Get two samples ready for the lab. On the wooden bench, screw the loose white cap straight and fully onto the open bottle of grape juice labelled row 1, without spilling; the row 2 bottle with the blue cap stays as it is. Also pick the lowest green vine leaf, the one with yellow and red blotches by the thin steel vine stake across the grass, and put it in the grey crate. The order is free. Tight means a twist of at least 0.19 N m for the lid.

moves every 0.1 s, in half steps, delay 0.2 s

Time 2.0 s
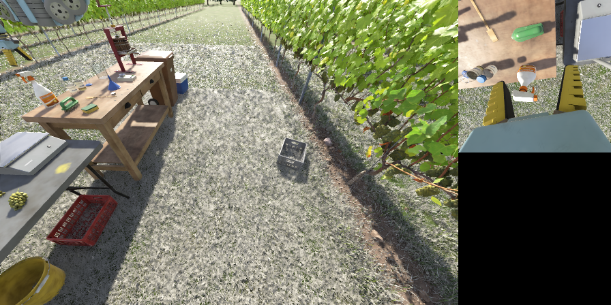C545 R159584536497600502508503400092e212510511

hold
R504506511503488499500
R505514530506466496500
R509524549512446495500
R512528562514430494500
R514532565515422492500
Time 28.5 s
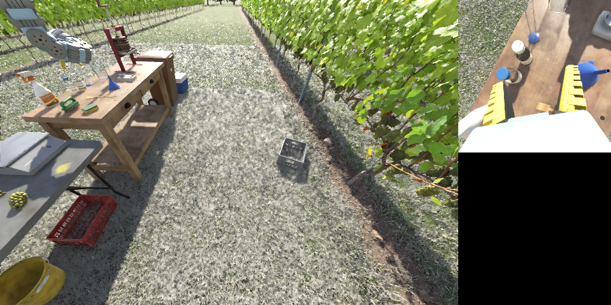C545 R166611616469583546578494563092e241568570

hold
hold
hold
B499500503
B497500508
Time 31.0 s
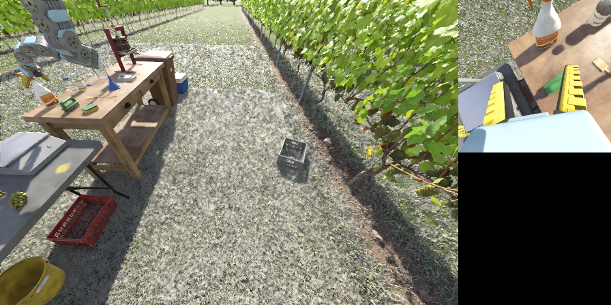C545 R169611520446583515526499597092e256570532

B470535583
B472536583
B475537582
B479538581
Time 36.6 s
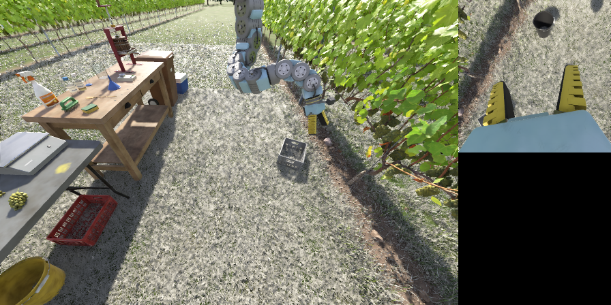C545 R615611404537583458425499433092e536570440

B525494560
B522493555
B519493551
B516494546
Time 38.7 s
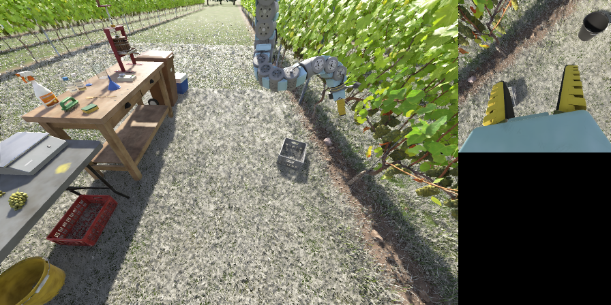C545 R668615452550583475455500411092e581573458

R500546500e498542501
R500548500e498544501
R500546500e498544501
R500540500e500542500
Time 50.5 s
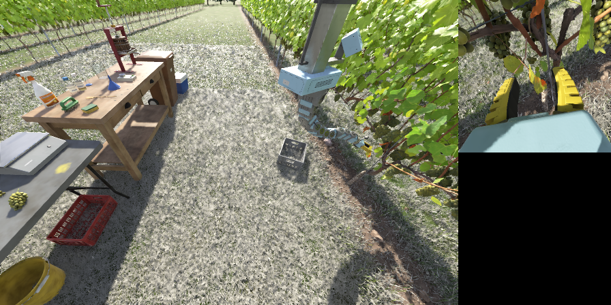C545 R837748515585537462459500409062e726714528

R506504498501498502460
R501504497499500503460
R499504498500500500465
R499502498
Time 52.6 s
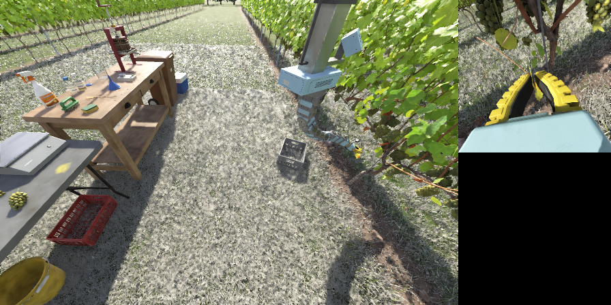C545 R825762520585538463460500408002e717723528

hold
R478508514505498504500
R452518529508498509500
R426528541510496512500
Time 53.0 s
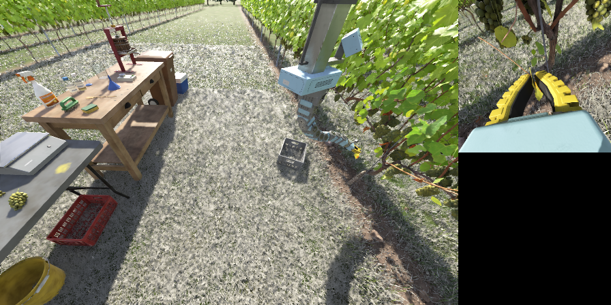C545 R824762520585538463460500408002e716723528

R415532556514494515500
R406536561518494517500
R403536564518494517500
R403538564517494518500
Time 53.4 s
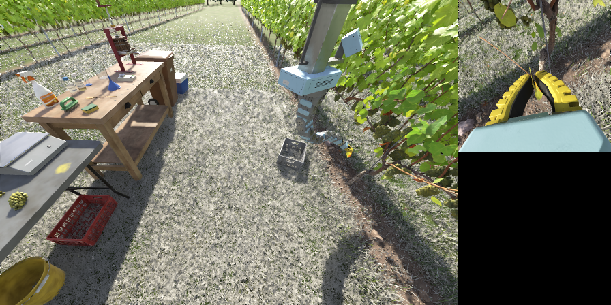C545 R809768529582548469463504407002e705728526

R403540564518494520500
R403540564519494521500
R403542564519492521500
R403546564518492524500
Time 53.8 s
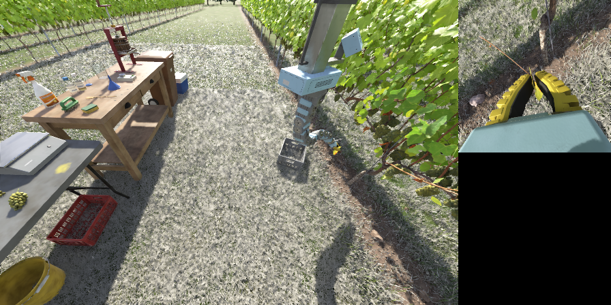C545 R788776543576563480466512407002e690733526

R403546564518492524500e452506507
R406544564518492524500e454506506
R402548562518492524500
R400548563518490524500
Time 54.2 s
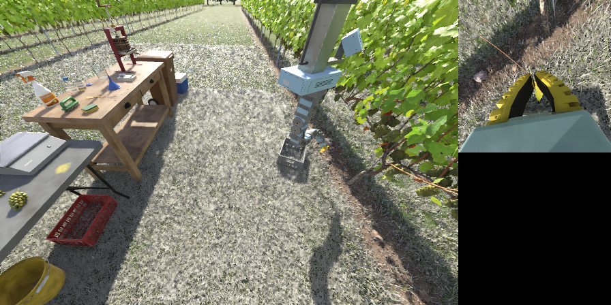C545 R766785557565576494469519407002e677735528

R401548565518490524500
R406548564517494522500
R407548563516494521500
R404552561514494522500
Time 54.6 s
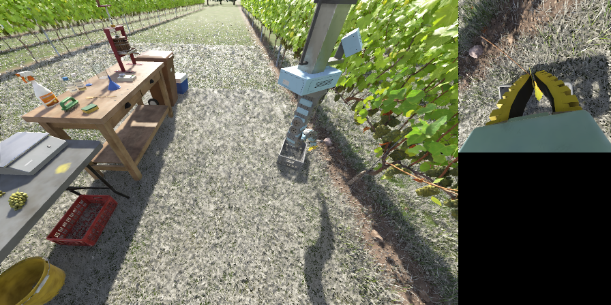C545 R744796571550586508470526408002e666737531

R403554559514494522500
R404556558514494522500
R410558557516494521500
R420572550515494519500e491516508
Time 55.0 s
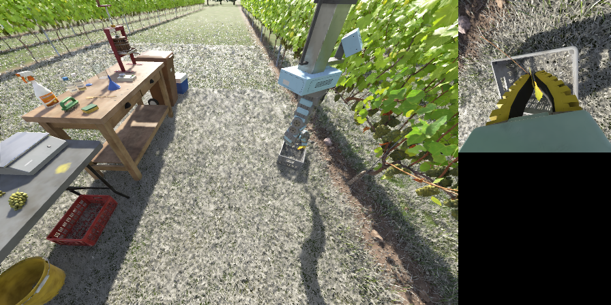C545 R723808584536591519469531410002e657738536

R434586541511494517500e507522507
R459586525507496510500e526524502
R481582515e539524498
R493576504503500501500e545520504
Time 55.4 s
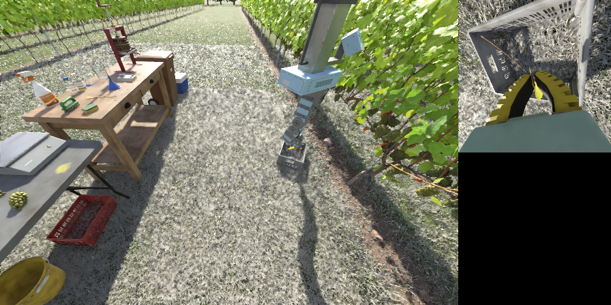C545 R705824595522593529468535412001e654741539

R500564500
R503554501
R502550499
R502540499
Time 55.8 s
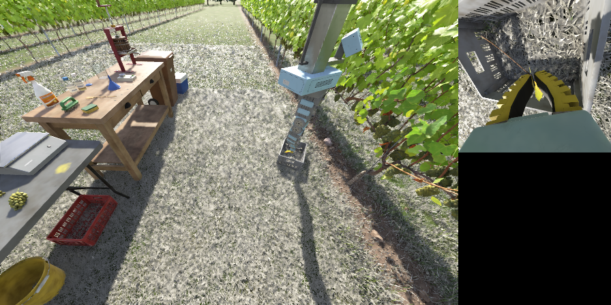C545 R702841597520593531468536412001e662745541

R502532499
R503526501
R500516500
hold
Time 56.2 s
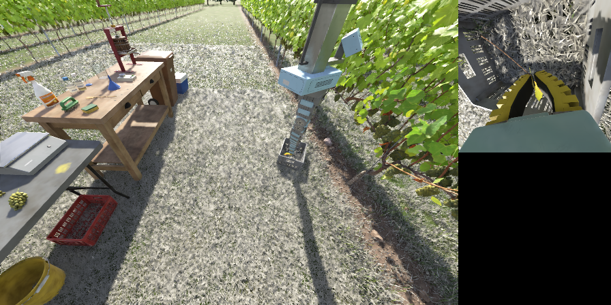C545 R702851597520593531468537413001e670745548

hold
hold
R501500502500500500539
hold
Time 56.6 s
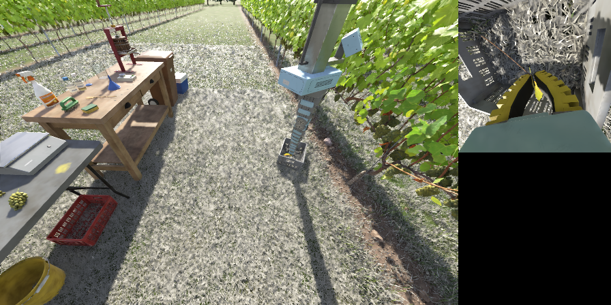C545 R702853597520593531468536412001e673744552

hold
hold
hold
R499492503
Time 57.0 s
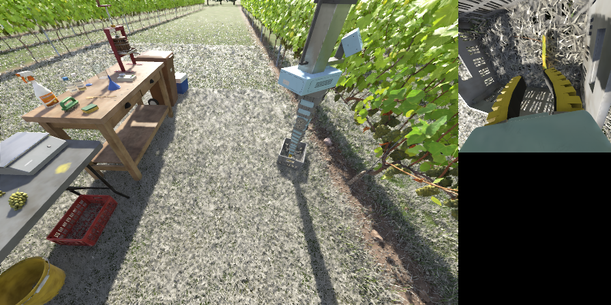C545 R702853597520593531468536412045e674744552

R501480502
R497474495
R499470496500500500507
R502460499
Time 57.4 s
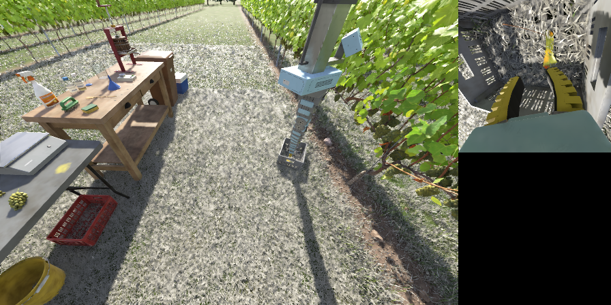C545 R702851598520593531468536412046e670745549

R501448502
R499444498500500500518e454492485
R498434501e447484499
R501422502501502497527e450480497
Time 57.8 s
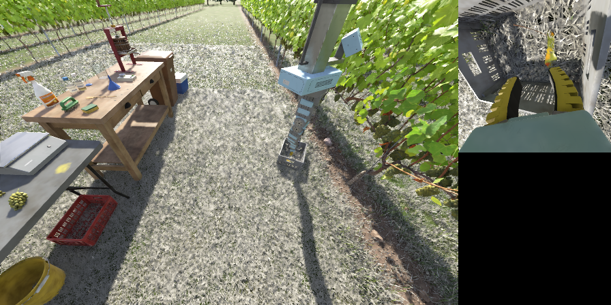C545 R703841597520593531468536412054e662745541

R504422502e465478497
R502434499e475480498
R503456501e488490500
R501484502e497496502
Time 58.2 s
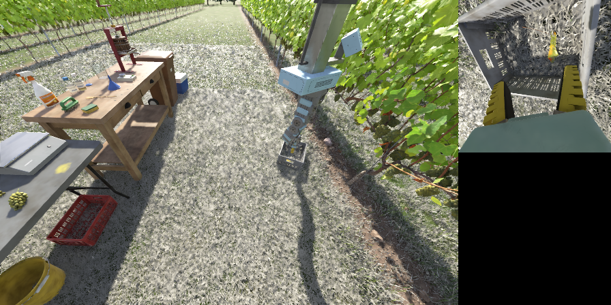C545 R702825597521593531468537413092e652741540

R498500501e501500504
hold
hold
hold
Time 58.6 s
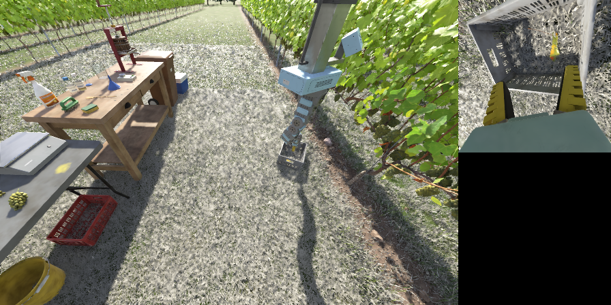C545 R703819597521593531468537413092e650739540

hold
R497500499
hold
hold
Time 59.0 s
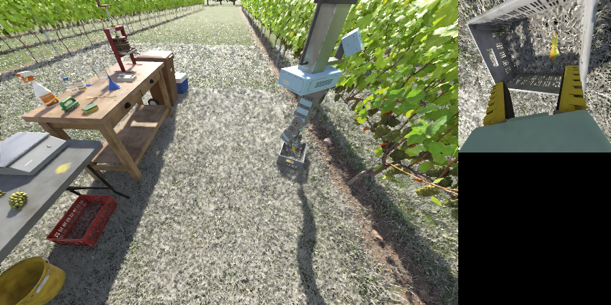C545 R703819597521593531468537413092e650739540

hold
hold
hold
hold
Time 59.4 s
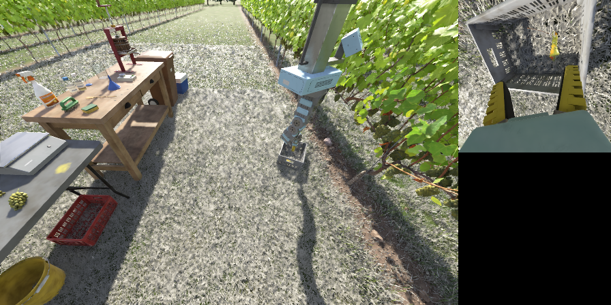C545 R702819597521593531468537413092e649739540

hold
hold
hold
hold
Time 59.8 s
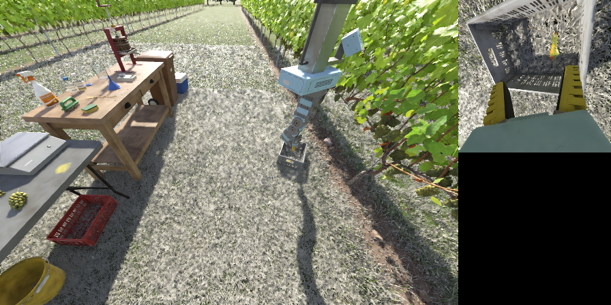C545 R702819597521593531468537413092e649739540

done
